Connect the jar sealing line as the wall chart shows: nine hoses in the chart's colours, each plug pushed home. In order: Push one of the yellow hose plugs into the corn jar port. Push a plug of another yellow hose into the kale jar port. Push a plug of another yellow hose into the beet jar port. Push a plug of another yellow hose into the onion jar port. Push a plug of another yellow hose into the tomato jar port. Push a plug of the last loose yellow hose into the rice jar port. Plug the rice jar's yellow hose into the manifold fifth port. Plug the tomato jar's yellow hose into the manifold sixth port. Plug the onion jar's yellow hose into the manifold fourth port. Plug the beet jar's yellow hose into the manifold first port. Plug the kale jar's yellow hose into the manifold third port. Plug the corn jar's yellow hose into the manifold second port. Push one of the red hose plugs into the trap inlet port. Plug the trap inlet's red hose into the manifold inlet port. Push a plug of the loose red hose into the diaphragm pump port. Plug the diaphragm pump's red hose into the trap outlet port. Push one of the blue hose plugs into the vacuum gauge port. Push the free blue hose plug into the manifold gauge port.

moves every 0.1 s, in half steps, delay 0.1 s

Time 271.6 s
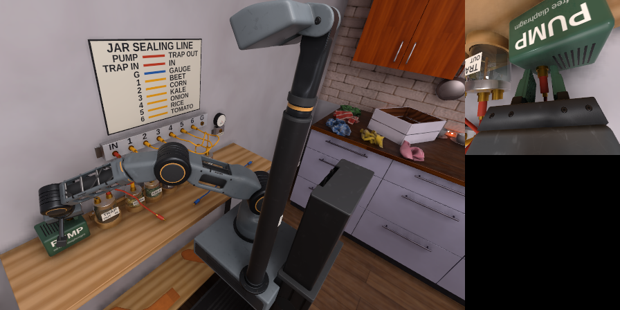C532 R373664391470585544417500444029e466593386

R511498489498500498500
R527496470
R555492459500496496500
R583488463501490494500
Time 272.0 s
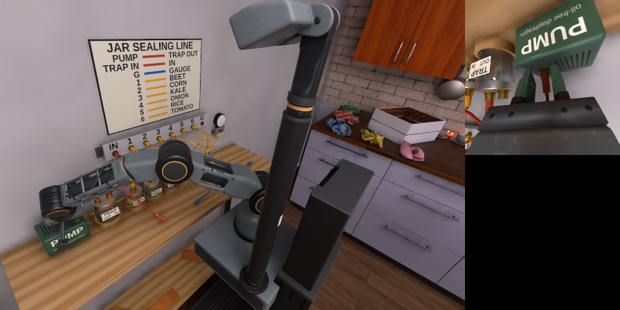C532 R377663387471585543418501443029e468591385

R598488473503484488500
R601490483506478481500
R599494489506476477500
R600494493504474476500
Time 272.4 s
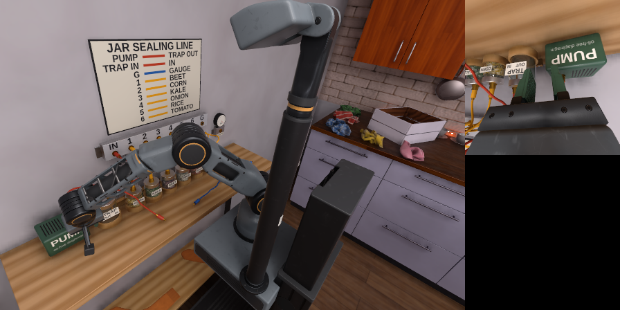C532 R398661381474587542427511433029e479575382

R600494495504472478500
R600496499504474478500
R599498510504474478500
R596498522502472476500
